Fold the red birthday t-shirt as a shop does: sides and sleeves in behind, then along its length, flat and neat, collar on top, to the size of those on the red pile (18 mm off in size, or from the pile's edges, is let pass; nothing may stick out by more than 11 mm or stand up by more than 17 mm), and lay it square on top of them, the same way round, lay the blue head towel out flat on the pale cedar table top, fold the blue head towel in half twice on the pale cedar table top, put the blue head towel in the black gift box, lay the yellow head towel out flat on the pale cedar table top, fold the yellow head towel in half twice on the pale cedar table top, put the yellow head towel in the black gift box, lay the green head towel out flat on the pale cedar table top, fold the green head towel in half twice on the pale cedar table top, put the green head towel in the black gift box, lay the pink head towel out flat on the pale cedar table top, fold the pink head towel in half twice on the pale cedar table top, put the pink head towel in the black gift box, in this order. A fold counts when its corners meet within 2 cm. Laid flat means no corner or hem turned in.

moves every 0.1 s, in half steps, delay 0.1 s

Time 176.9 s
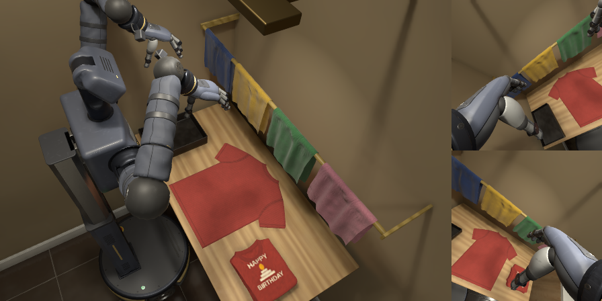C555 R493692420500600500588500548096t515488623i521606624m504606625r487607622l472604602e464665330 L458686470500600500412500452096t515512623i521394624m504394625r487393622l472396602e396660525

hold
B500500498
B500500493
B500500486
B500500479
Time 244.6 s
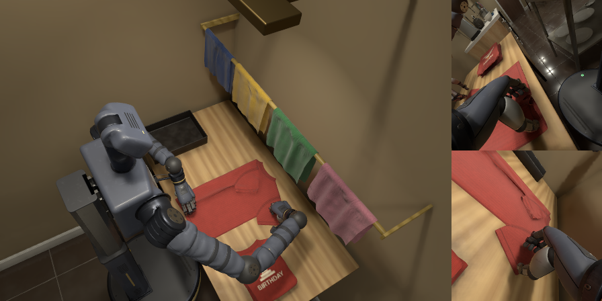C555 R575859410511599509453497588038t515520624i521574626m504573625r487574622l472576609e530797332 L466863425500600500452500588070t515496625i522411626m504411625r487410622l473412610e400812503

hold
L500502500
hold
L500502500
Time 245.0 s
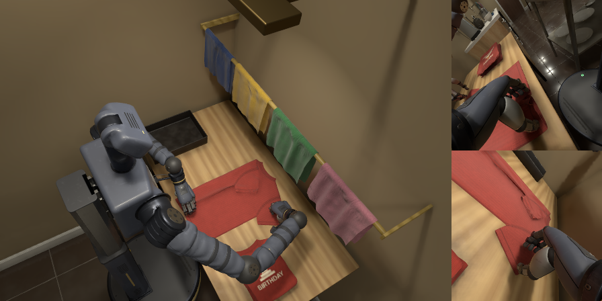C555 R575859410511599509453497588038t515520624i521574626m504573625r487574622l472576609e530797332 L466863425500600500452500588070t515496625i522411626m504411625r487410622l473412610e400812503

L500502500
L500502500
hold
L500502500
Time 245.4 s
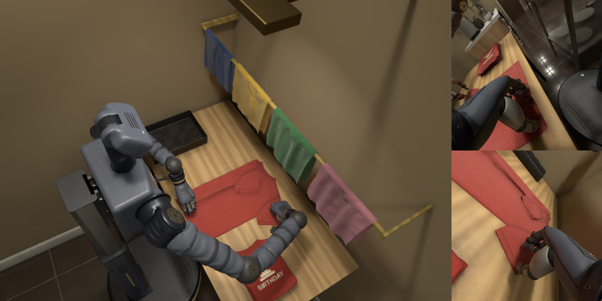C555 R575859410511599509453497588038t515520624i521574626m504573625r487574622l472576609e530797332 L466864425500600500452500588070t515496625i522411626m504411625r487410622l473412610e400812503

hold
hold
hold
Lt500503500i499498500m500498500r500498500l499494498
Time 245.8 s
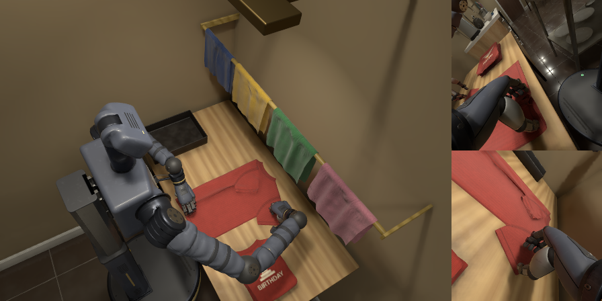C555 R575859410511599509453497588038t515520624i521574626m504573625r487574622l472576609e530797332 L466864425500600500452500588070t515496625i522411626m504410625r487410622l473412610e400813503

L499502502
L498502504t500506500i500496500m500496500r500496500l499494498
L497502505
L497502505t501507500i500496500m500496500r500496499l500496498
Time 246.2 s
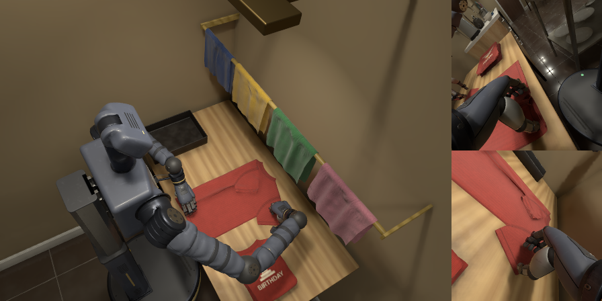C555 R575859410511599509453497588038t515520624i521574626m504573625r487574622l472576609e530797332 L466864426500600500452500588078t515501625i521407626m504407625r487407622l472406607e399812503

L497502505t501505500
Lt501506499i500496500m500496500r500496500l500496498
L498502504
L497502505t501506499i500497500m500496500r500496500l499494497
